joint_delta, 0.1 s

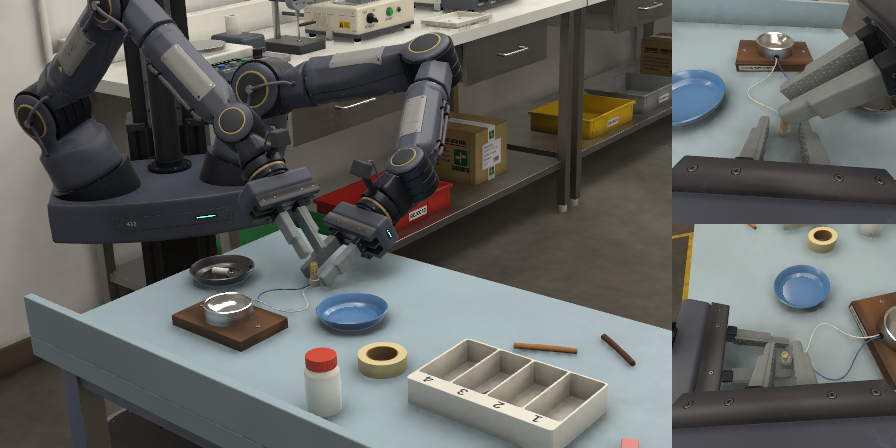R joints -48 64 -16 75 137 -11 48, 605 202 60, 63 36 -69, 50 -87 0, 18. L joints -125 -63 -124 83 -6 36 92, 608 212 18, 44 -77 -47, -87 -50 0, 34. Torso joints 509. Camera 2027 35 627, -93 14 -35, 16 98 -5

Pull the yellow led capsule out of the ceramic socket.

R500500499500504501497500 L500497502501495498503500
